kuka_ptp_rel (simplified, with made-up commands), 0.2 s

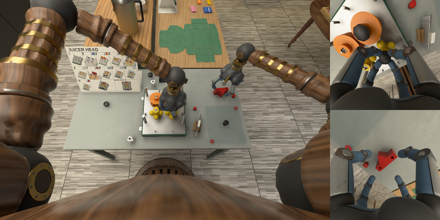R joints 62 69 -104 93 68 -78 30, 660 -389 90, 0 0 -100, 99 11 0, 104, tips 0 -62 179, 61 0 179, 0 62 179, -62 0 179. L joints 13 92 -123 115 76 -60 -155, 475 -40 137, 0 1 -100, 16 -99 -1, 29, tips 0 24 178, 24 0 178, 0 -25 178, -25 0 178. Torso joints 468. Base. Head 0 64. Camera 100 -3 891, 44 0 -90, 0 -100 0

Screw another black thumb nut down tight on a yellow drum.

R: GRIP(103.6)
L: PTP_REL {A1 0.14, A2 -0.44, A3 0.10, A4 -0.06, A5 -0.24, A6 -0.25, A7 2.38}
L: GRIP(14.7)
L: SET_thumb({thumb_x 1.0, thumb_y 7.1, thumb_z 3.4})
L: SET_index({index_x 10.1, index_y -0.6, index_z 5.0})
L: SET_middle({middle_x 0.1, middle_y -11.3, middle_z 5.8})
L: SET_ring({ring_x -10.0, ring_y 0.6, ring_z 5.1})
